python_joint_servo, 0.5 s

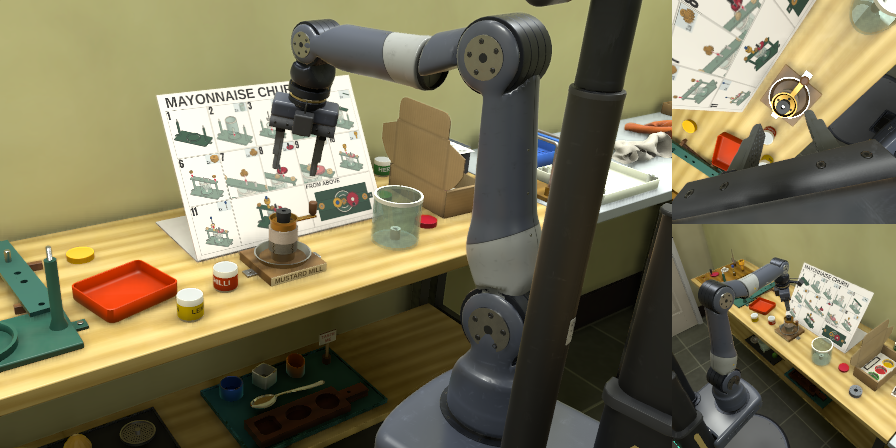R joints 0 16 75 0 77 47, 512 1 206, 20 1 -98, -72 -68 -15, 55. Torso joints 411. Camera -327 809 625, 61 -67 -42, -72 -69 5
arm.servo_j([0.001, 0.284, 1.313, 0.007, 1.348, 0.823])
arm.gripper.move(0.055)
torso.move(0.411)

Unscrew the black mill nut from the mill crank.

arm.servo_j([-0.006, 0.381, 1.281, 0.002, 1.372, 1.775])
